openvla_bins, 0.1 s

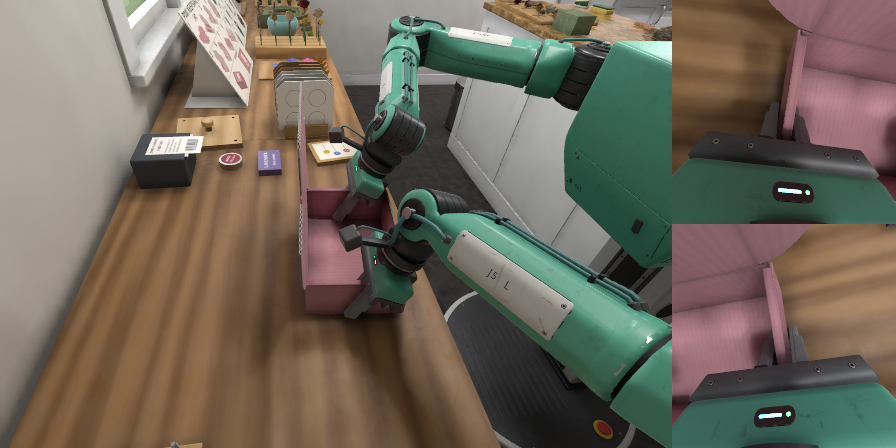R 6 -27 761, -50 66 56, -6 -67 74, 16. L 26 131 589, -48 67 57, -5 -67 74, 16. Base. Camera 1310, 5 -74 -67

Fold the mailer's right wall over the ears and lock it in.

128 128 128 128 128 128 56 128 128 128 128 128 128 56 128 128 128
